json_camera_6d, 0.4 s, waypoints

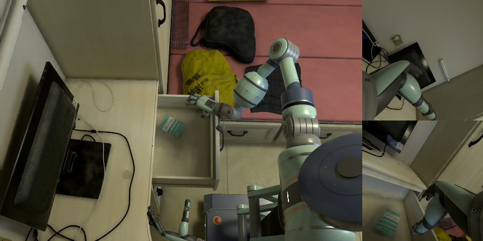R 68 -51 1638, -35 19 92, -74 -66 -15, 79, tips 15 -1 124, 21 94 125, 4 94 125, -13 94 121. L -37 270 1094, -18 -95 27, 98 -18 3, 96, tips 15 12 123, 21 -106 124, 4 -106 125, -13 -107 122. Camera 2237, 0 -44 -90
{"right": {"position": [0.068, -0.051, 1.638], "rotation": [-0.573, 0.732, -0.369, -0.740, -0.656, -0.152], "gripper": 0.079, "thumb": [0.015, -0.001, 0.124], "index": [0.021, 0.094, 0.125], "middle": [0.004, 0.094, 0.125], "ring": [-0.013, 0.094, 0.121]}, "left": {"position": [-0.037, 0.270, 1.094], "rotation": [-0.022, -0.268, -0.963, 0.984, -0.178, 0.027], "gripper": 0.096, "thumb": [0.015, 0.012, 0.123], "index": [0.021, -0.106, 0.124], "middle": [0.004, -0.106, 0.125], "ring": [-0.013, -0.107, 0.122]}}

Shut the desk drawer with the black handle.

{"right": {"position": [0.152, -0.037, 1.620], "rotation": [-0.422, 0.808, -0.411, -0.756, -0.564, -0.332], "gripper": 0.051, "thumb": [0.015, 0.015, 0.124], "index": [0.021, 0.079, 0.125], "middle": [0.004, 0.078, 0.125], "ring": [-0.013, 0.078, 0.121]}, "left": {"position": [-0.037, 0.270, 1.094], "rotation": [-0.020, -0.268, -0.963, 0.984, -0.177, 0.028], "gripper": 0.096, "thumb": [0.015, 0.012, 0.123], "index": [0.021, -0.106, 0.124], "middle": [0.004, -0.106, 0.125], "ring": [-0.013, -0.107, 0.122]}}
